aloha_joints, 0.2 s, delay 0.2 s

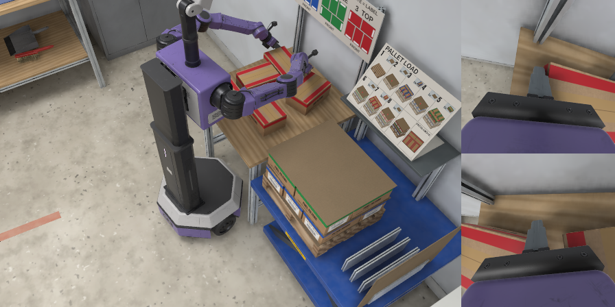R joints 83 12 71 50 67 38 39, 748 -61 77, 60 22 -77, 12 -97 -18, 0. L joints 84 25 68 55 84 32 20, 751 166 75, 59 -25 -76, -17 -97 18, 0. Torso joints 682. Base. Camera -698 -1207 1705, 37 47 -80, 78 -63 -2
[1.472, 0.432, 1.186, 0.954, 1.465, 0.554, 0.356, 0.00, 1.440, 0.202, 1.233, 0.865, 1.173, 0.659, 0.676, 0.00, 0.682, 0.000, 0.000, 0.000]

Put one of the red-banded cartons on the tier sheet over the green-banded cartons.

[1.631, 0.534, 1.140, 1.191, 1.370, 0.625, 0.504, 0.01, 1.585, 0.304, 1.212, 1.110, 1.107, 0.756, 0.788, 0.00, 0.683, 0.000, 0.000, 0.000]
